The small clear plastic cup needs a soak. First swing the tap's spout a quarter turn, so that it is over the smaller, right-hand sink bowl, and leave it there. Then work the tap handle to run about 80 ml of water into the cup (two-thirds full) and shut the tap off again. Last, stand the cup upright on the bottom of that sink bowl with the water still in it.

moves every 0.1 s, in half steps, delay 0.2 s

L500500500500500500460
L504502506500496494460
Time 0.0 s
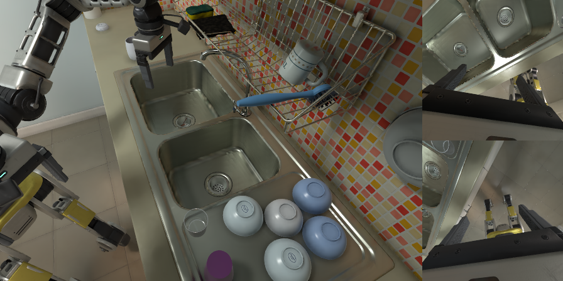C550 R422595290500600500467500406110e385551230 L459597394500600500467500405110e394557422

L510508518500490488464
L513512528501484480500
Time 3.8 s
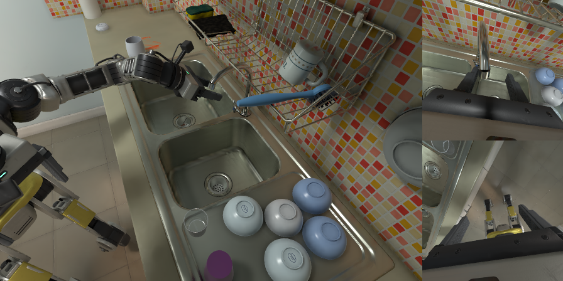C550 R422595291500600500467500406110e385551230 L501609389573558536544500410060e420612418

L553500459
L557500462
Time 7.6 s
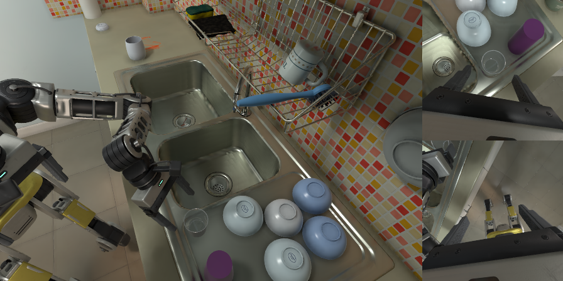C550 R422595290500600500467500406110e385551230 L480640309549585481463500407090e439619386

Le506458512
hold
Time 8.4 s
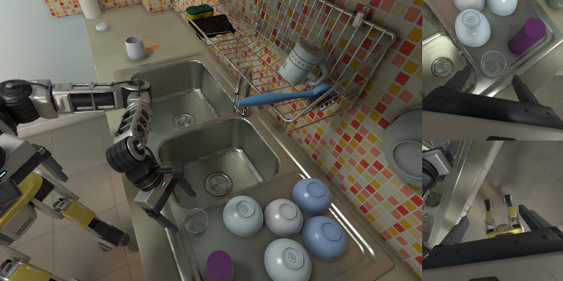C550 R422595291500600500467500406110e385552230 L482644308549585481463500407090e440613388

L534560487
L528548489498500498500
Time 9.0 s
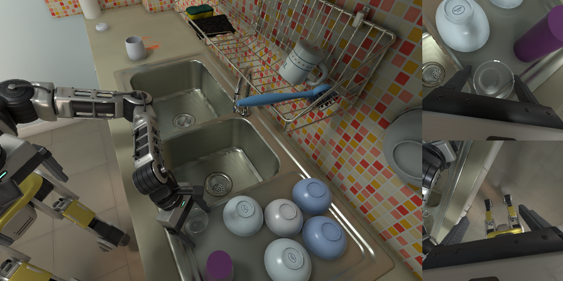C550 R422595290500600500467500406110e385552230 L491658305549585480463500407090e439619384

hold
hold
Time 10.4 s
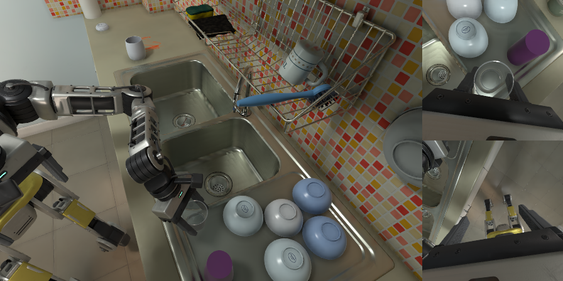C550 R422595290500600500467500406110e385551230 L490645305549585480463500407060e441613383

L524500583500474500500
L527502597500470500500
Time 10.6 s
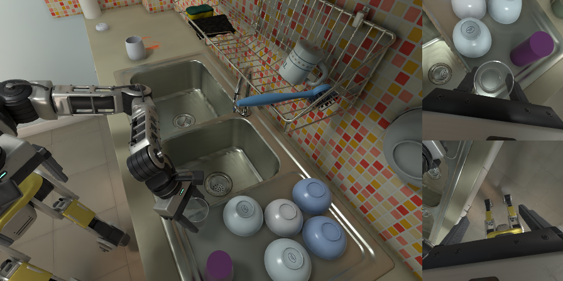C550 R422595290500600500467500406110e385551230 L492645310551585483469500405060e440613386

L531500603500466500500
L531500605500464500500e481488547
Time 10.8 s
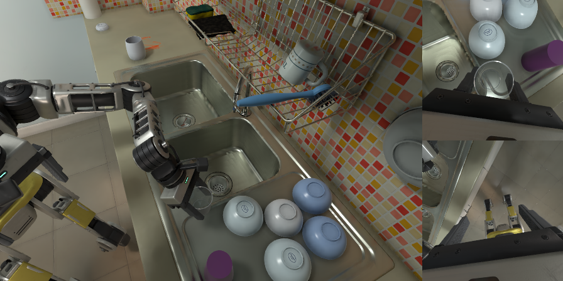C550 R422595290500600500467500406110e385551230 L495645321552585489480499402060e438613392

L531500605502464500500
L529500605500466500500
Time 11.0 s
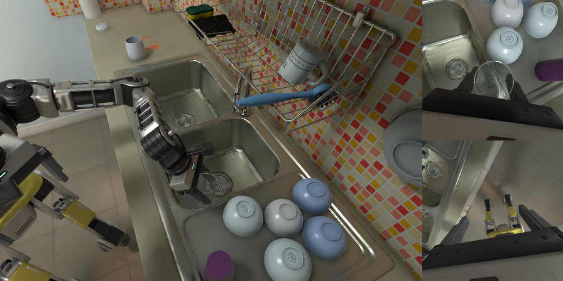C550 R422595290500600500467500406110e385551230 L498645332553585496493499400060e436612397

L529502605500466500500
L529502605500466500500
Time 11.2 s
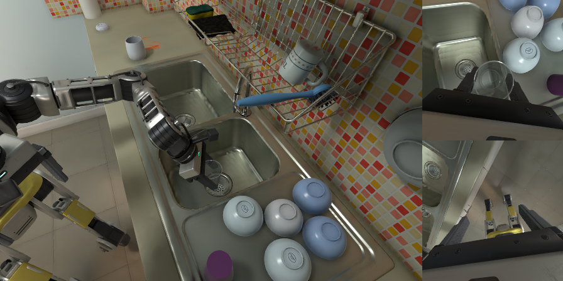C550 R422595290500600500467500406110e385551230 L501645343553585502505499400060e434611401

L529508605502466500500
L529518601502466500500
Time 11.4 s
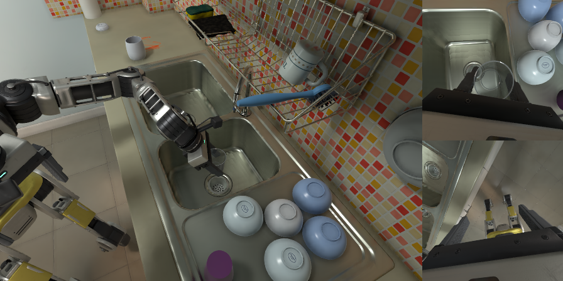C550 R422595291500600500467500406110e385551230 L505645354552585509518499402060e431611405

L528538591500470500500e485500520
L526558579500476500500
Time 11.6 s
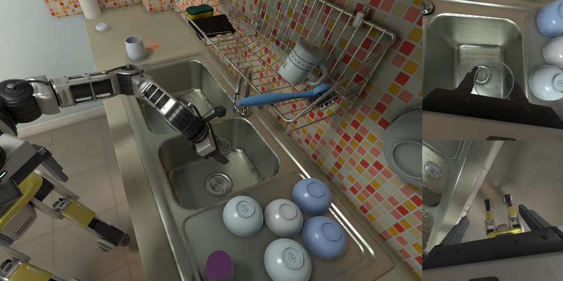C550 R422595291500600500467500406110e385551230 L508647365551585516530500405060e430611408

L522578559500484500500
L519592539500490500500
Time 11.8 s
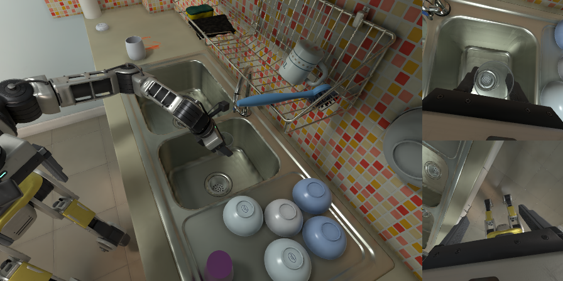C550 R422595290500600500467500406110e385551230 L510653374549585520539500408060e428611409

L515600520500494500500
L512602510
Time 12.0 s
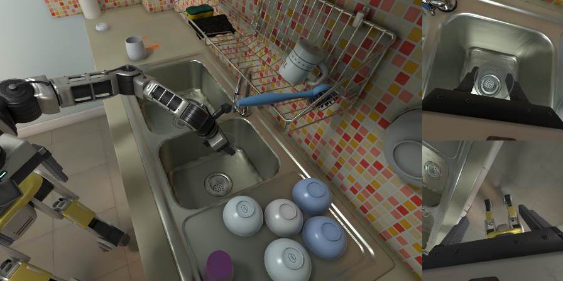C550 R422595291500600500467500406110e385551230 L512663378548585522543500410060e428614409

L510602502
L510602502
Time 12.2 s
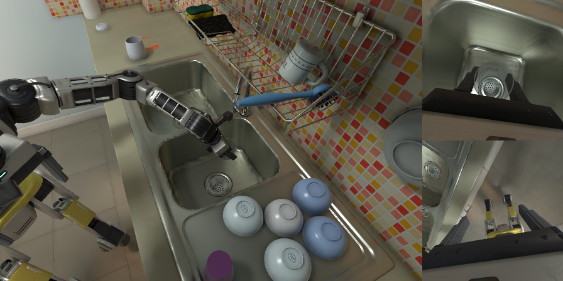C550 R422595291500600500467500406110e385551230 L514674380547585523544500410060e428618407

L510598502e505532470
L510590502
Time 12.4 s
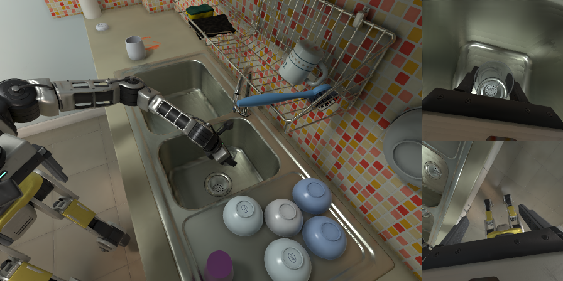C550 R422595291500600500467500406110e385551230 L515685380547585523544500410060e428623404

L508568502
L502548500
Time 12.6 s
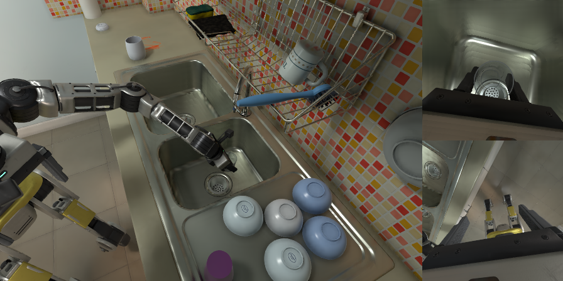C550 R422595291500600500467500406110e385551230 L516695381547585523544500410060e429626400

L500534500
L500526498
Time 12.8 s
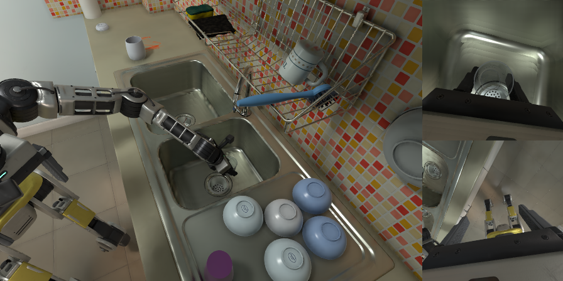C550 R422595290500600500467500406110e385551230 L516700381547585523544500410060e429628398

L500516500
hold
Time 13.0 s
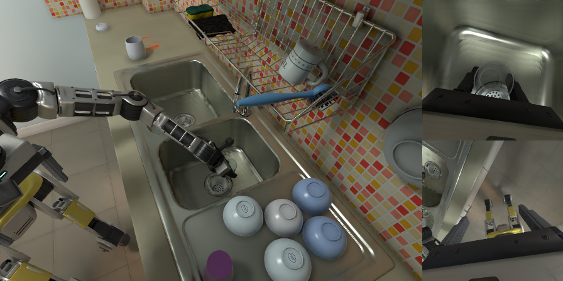C550 R422595290500600500467500406110e385551230 L517703381547585523544500410060e430630396

hold
hold
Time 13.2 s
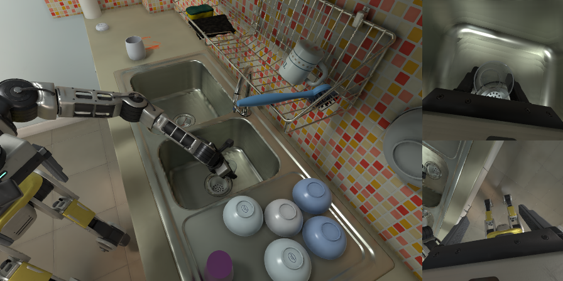C550 R422595290500600500467500406110e385551230 L517704381548585523544500410060e429630396

L500500498500500500520
hold
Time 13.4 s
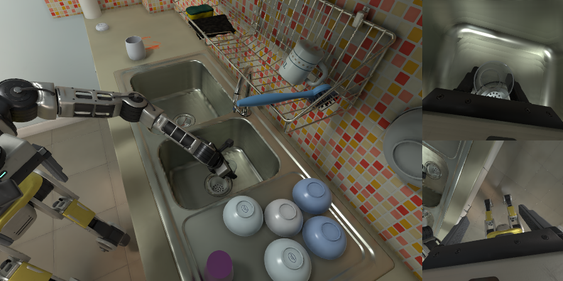C550 R422595290500600500467500406110e385551230 L517704381548585523544500410060e429630396

hold
L500500500
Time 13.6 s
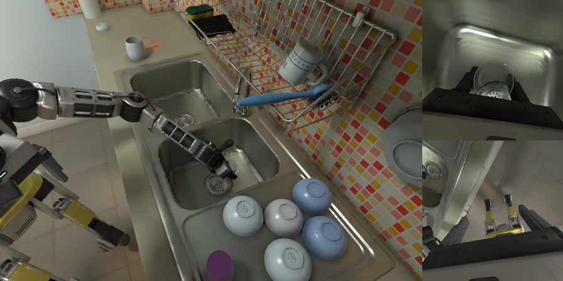C550 R422595290500600500467500406110e385551230 L517704381548585523544500410080e429630396

L494486498
L482462492
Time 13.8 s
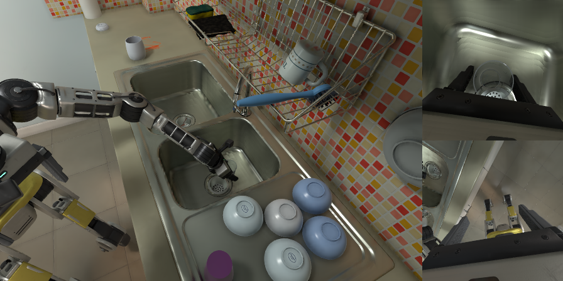C550 R422595290500600500467500406110e385551230 L516704381548585523544500410080e429630396

L474432491500500498500
L472408493502500496500
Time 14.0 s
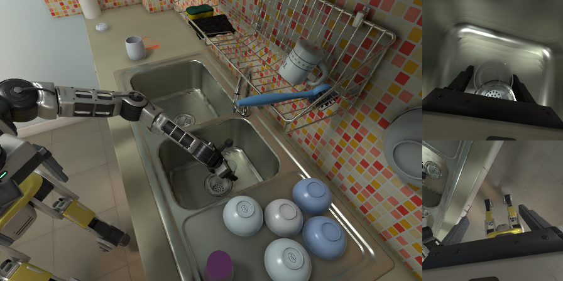C550 R422595290500600500467500406110e385551230 L515700380548585523544500410080e429628399

L476394501504500494500e487452552
L484390512504500490500
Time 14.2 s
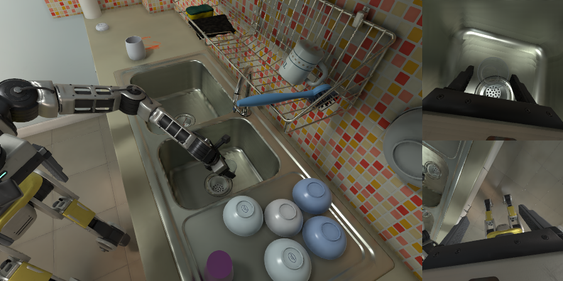C550 R422595291500600500467500406110e385551230 L512691379549584523544500410080e427625404

L491390522504498488500
L495388530506498486500
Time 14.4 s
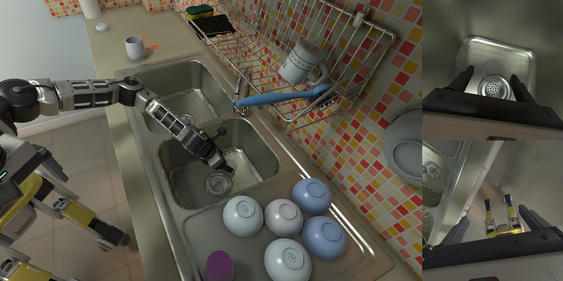C550 R422595290500600500467500406110e385552230 L510679380552582525543500410080e425620410

L499392540506500484500
L502402556502500484500
